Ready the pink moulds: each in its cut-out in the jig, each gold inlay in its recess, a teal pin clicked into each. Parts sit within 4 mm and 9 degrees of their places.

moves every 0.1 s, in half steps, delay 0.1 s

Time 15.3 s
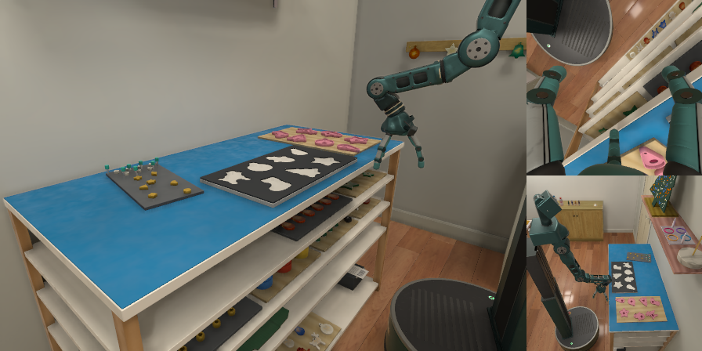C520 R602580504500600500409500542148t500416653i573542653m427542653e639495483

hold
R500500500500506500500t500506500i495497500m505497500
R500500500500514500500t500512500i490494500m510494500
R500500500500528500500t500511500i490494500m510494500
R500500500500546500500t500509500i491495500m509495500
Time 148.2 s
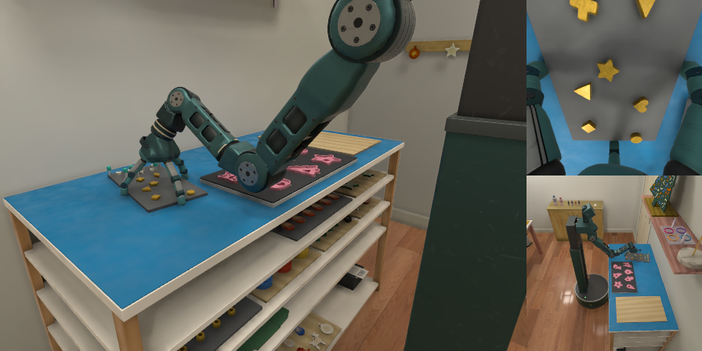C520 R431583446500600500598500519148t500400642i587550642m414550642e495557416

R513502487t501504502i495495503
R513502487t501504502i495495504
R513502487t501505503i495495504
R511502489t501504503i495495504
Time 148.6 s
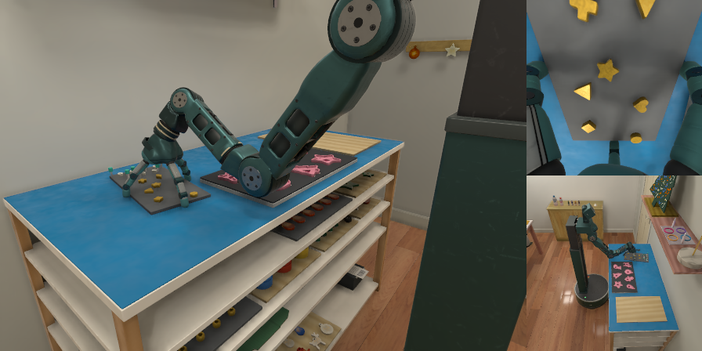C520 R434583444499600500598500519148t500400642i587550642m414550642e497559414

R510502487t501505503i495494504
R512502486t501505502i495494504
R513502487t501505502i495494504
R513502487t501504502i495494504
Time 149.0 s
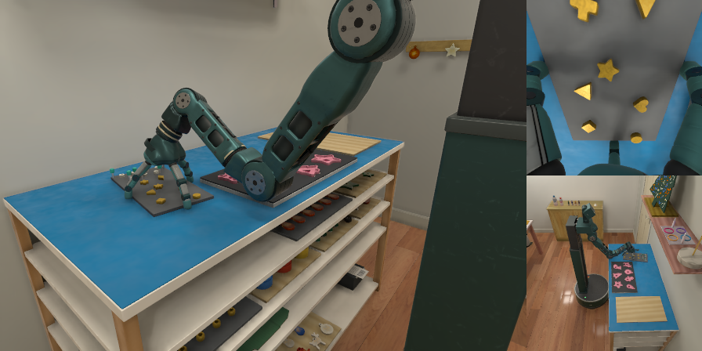C520 R436583441499600500598500519148t500400642i587550642m414550642e499560412

R513502487t501504502i495494504
R513502487t501504502i494494504
R512502486t501504502i494494504
R510502487t501504502i494494504
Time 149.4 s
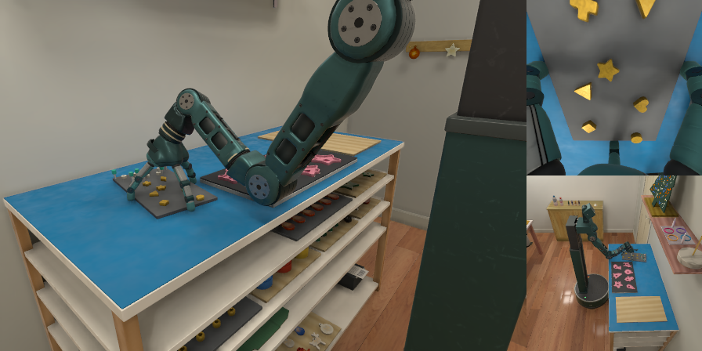C520 R438583439500600500598500519148t500400642i587550642m414550642e501562411

R510502487t501504502i495494504
R513502487t501504502i495494504
R513502487t501504502i495494504
R512502486t501504503i495494504
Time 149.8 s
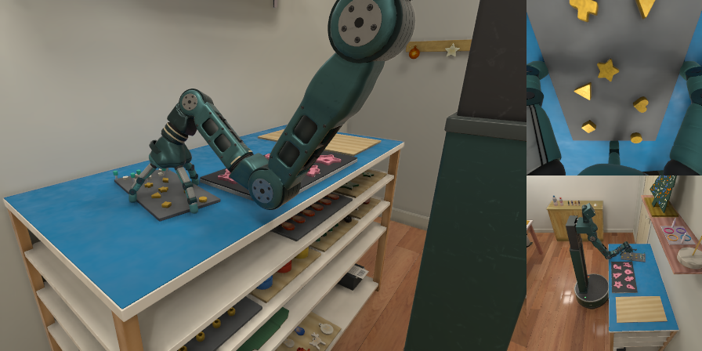C520 R440583436500600500598500519148t500400642i587550642m414550642e503563409

R512502486t501505503i495494504
R513502487t501505503i495494504
R511502489t501505502i495494504
R511502489t501504502i495494504
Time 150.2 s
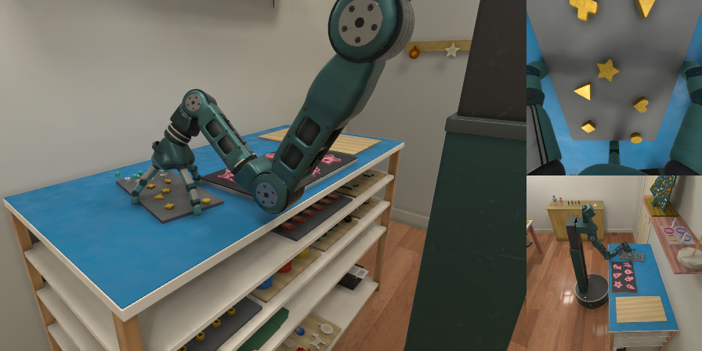C520 R443583434499600500598500519148t500400642i587550642m414550642e505565407

R512502486t501504502i495494504
R512502486t501504502i494494504
R513502487t501504502i494494504
R513502487t501504502i494494504
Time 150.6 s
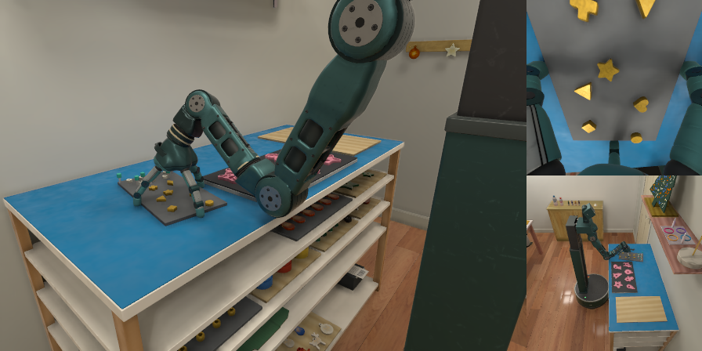C520 R445583431500600500598500519148t500400642i586550642m414550642e507566406

R512502486t501504502i495494504
R510502487t501504502i495494504
R510502487t501504503i495494504
R513502487t501505503i495494504
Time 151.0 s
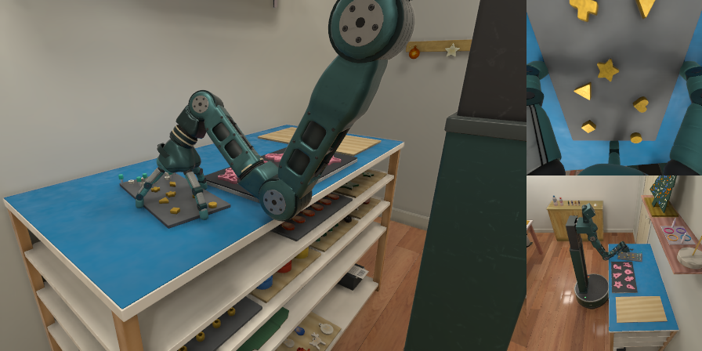C520 R448583428500600500598500519148t500400642i586550642m414550642e508567404

R513502487t501505503i495494504
R512502486t501505502i495494504
R512502486t501505502i495494504
R513502487t501504502i495494504
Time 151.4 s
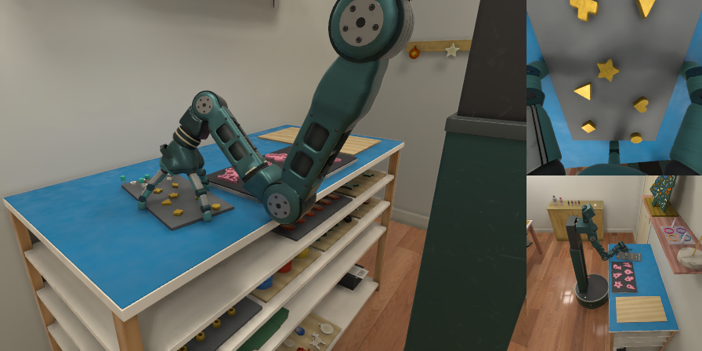C520 R450583426500600500598500519148t500400642i587550642m414550642e511568402

R511502489t501504502i495494504
R510502490t501504502i495494504
R510502490t501504503i494494504
R507502492t501504502i494494504
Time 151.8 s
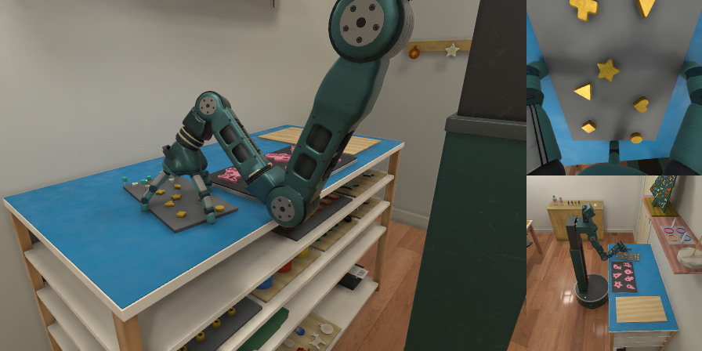C520 R452583424500600500598500519148t500400642i587550642m414550642e512569401

R505502494t501505503i494494504
Rt501505502i495494504
Rt501503502i496496503
Rt500501501i499499501
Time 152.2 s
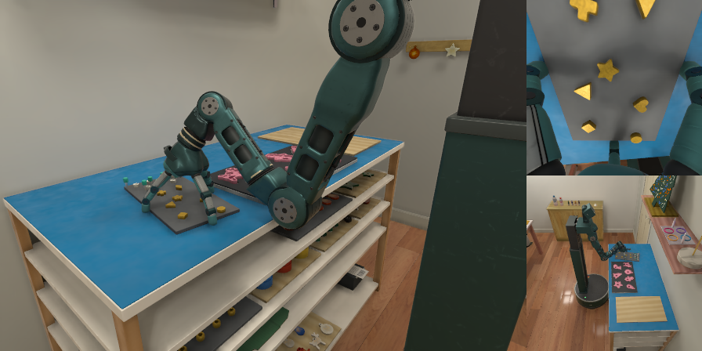C520 R453583423500600500598500519148t500399642i587550642m414550642e513569400

Rt500499500i500500499m499500500
R500500500t500499499i501501499m498501499
Rt500498498i502501498m498501498
Rt500498497i502501498m497502498
Rt500494495i506504497m494503497
Rt500494495i506504497m494503497
Ri505503497
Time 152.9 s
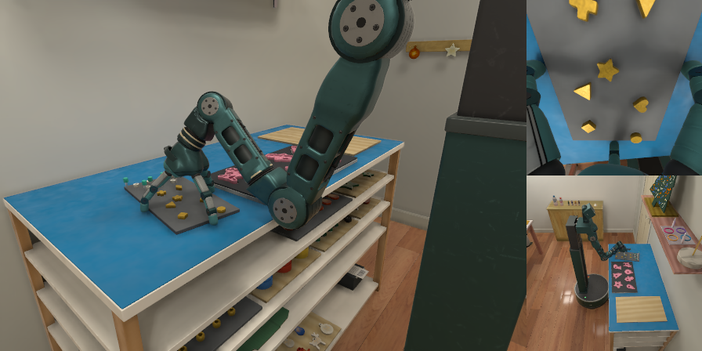C520 R453583423500600500598500519148t500394638i592553639m408553639e513569400

Rm498501499
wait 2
R500498500t500501500
R500492500
R500486500
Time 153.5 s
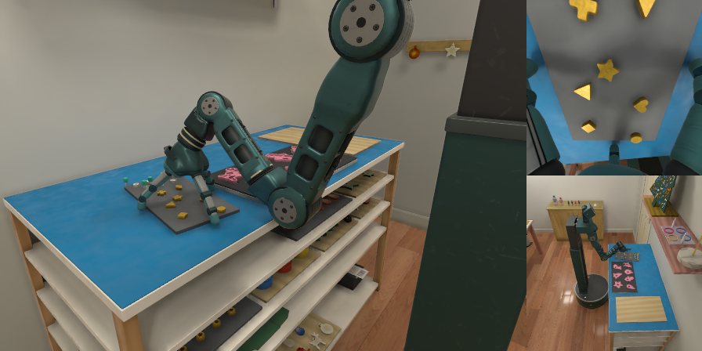C520 R453583423500600500598500519148t500392635i594554638m405555638e512569401

R500476500
R500468500
R500466500
R500472500
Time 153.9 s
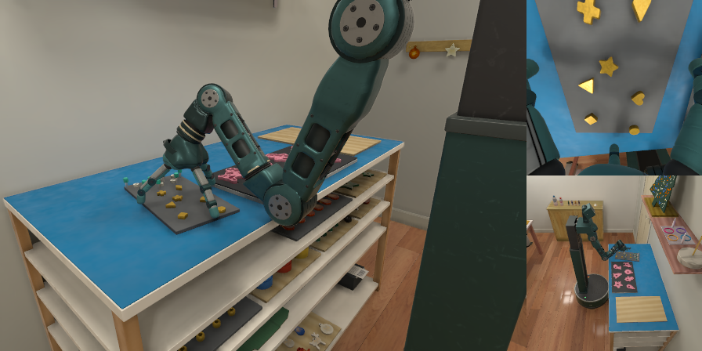C520 R453577423499600500598501519148t500392635i594554638m405555638e509567403

R500484500
hold
hold
hold
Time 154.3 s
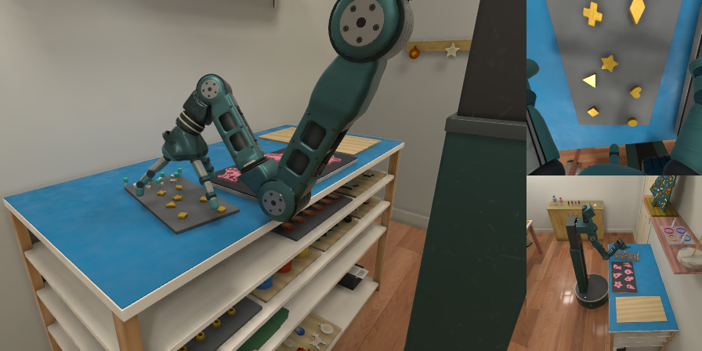C520 R453574423500600500598500519148t500392635i594554638m405555638e507567404

Rt500501501i500500501m501499500
Rt500506506i495497505m506496505
Rt500515512i487492510m514492510
Rt500520515i481489513m518489513
Rt500518512i483490511m517490511
hold
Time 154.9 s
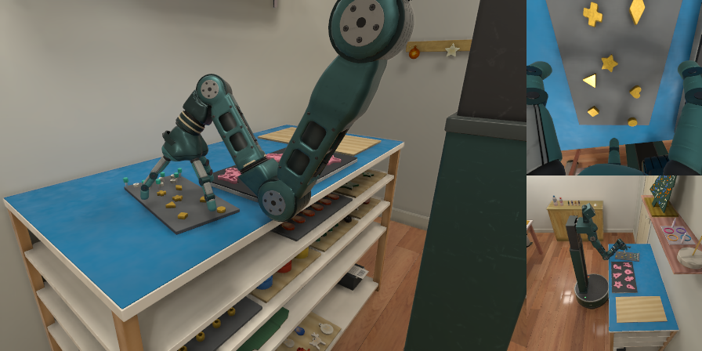C520 R453574423500600500598500519148t500408649i581547648m419547648e507567404

Ri495497503m505497503
hold
hold
Rt500505499i495497500m505497500
R498500501t500511500i490494500m510494500
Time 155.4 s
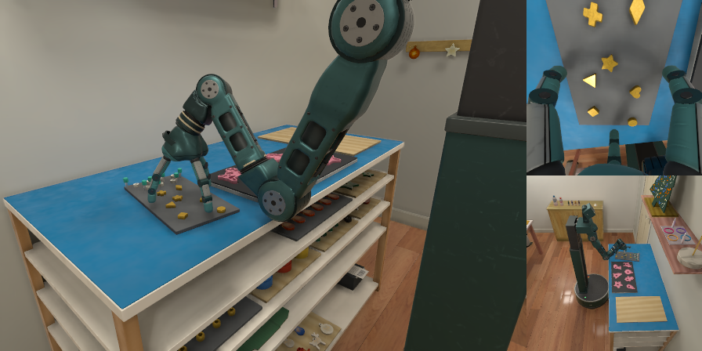C520 R453574423500600500598500519148t500416653i573542653m427542652e507567404

R497500502t500511500i490494500m510494500
R495500504500502500500t500509500i491495500m509495500
R495500504t500506500i491495500m510494500
R494500502500502500500t500505500i491495500m510494500
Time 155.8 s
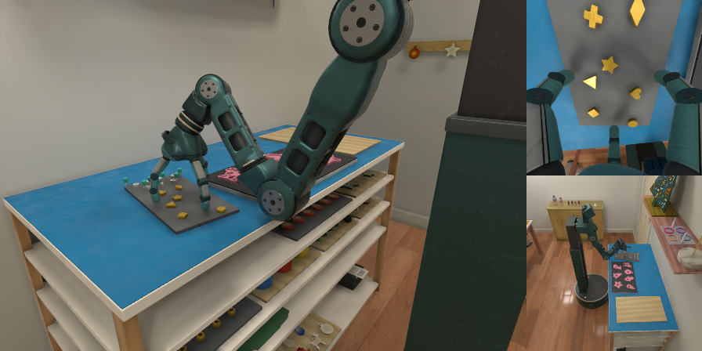C520 R452574423500600500598500518125t500429653i561535653m439535653e507566404

R495500504t500505500i491495500m510494500
R495500504500502500500t500506500i491495500m510494500
R495500504t500507500i490494500m510494500
R495500504t500508500i490494500m510494500
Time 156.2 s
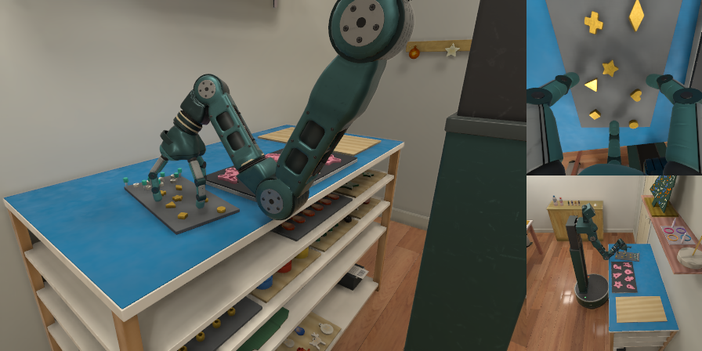C520 R451574424500600500599500517102t500436653i550529653m451528653e506566404

R495500504500502500500t500509500i490494500m510494500
R495500504t500509500i490494500m510494500
R495500504t500509500i490494500m511494500
R495498504500502500500t500508500i489494500m511494500
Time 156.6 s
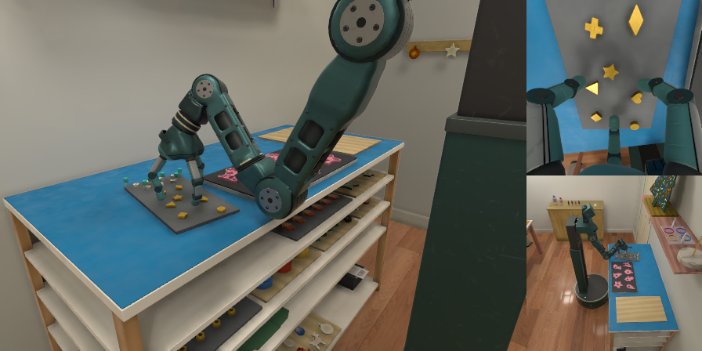C520 R450574425500600500599500516077t500447653i538522653m463521653e506566405

R495498504t500511500i489494500m511494500
R495500504500502500500t500512500i489493500m511494500
R495500504t500513500i489493500m510494500
R495500504500502500500t500513499i495497499m505497499
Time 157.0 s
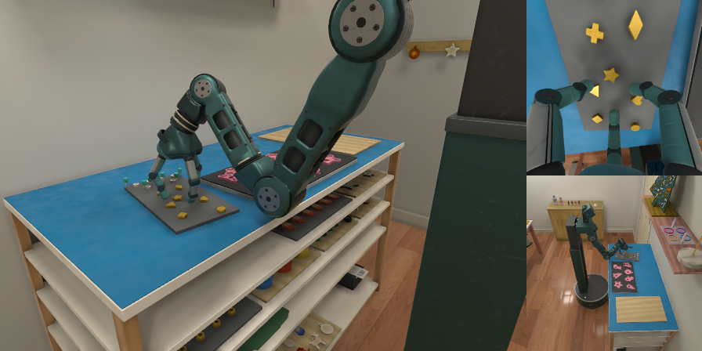C520 R449574426500600500599500514049t500460653i526515653m476514653e505565405

R495500504t500513499i495497499m504498499
R495500504500502500500t500505499m502499499
R495500504t500502499i493496498m507496498
R495500504t500501500i499499500m501500500
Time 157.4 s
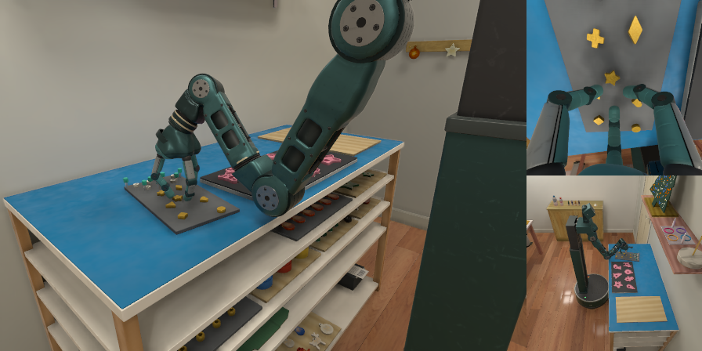C520 R448574427500600500599500513032t500472652i520511652m481511652e504565406

R495500504500502500500t500504501
R495500504t500503501
R495500504t500504500
R495500504500502500500t500502499i497498499m503498499
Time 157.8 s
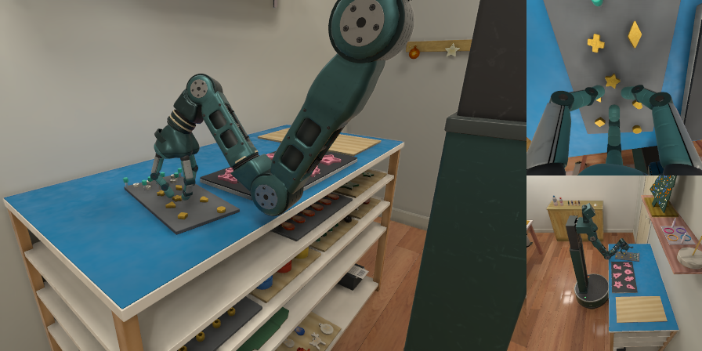C520 R447574427500600500599500512029t500475653i519511652m481511652e503564406

R494500505t500502500i501500501m499500501
R492500503
R495498504500502500500i502501501m498501501
R495500504
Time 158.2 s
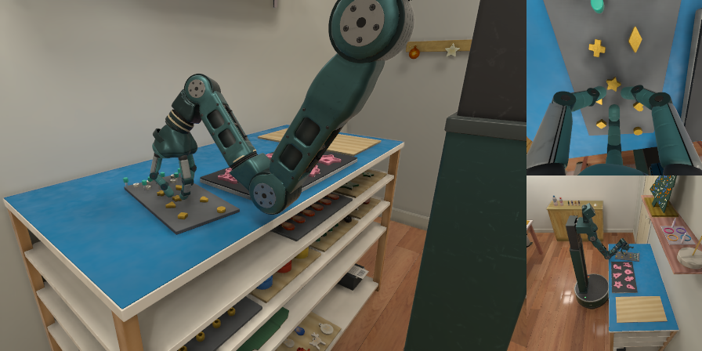C520 R446574428500600499599500511027t500477653i519511653m481511653e503564406

R495500504500502500500
R495500504
R495500504500502500500
R495500504
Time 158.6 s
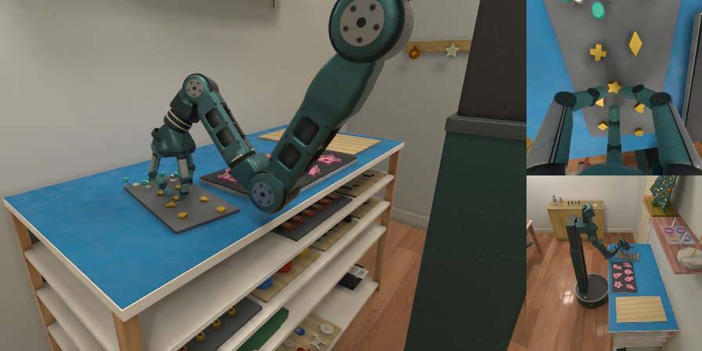C520 R445574429500600499600500510028t500477653i519511653m481511653e502563407

R495500504
R495500504500502500500
R495500504
R495500504
